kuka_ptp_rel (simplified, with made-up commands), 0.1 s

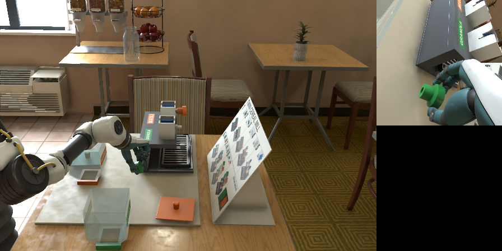R joints -13 35 106 15 -51 3, 407 -426 854, 8 -28 -96, 99 13 5, 32, tips 15 25 124, 25 75 126, 6 67 124, -10 41 57, -22 41 52. Torso joints 421. Base. Camera -535 -1000 1516, 84 35 -42, 40 -92 2

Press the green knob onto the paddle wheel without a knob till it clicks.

PTP_REL {A1 1.73, A2 3.40, A3 -1.10, A4 5.99, A5 1.95, A6 -0.89}
GRIP(17.0)
SET_thumb({thumb_x 0.0, thumb_y -0.9, thumb_z -0.1})
SET_middle({middle_x -0.7, middle_y 1.2, middle_z 0.2})
SET_ring({ring_x 0.9, ring_y 1.3, ring_z -0.8})
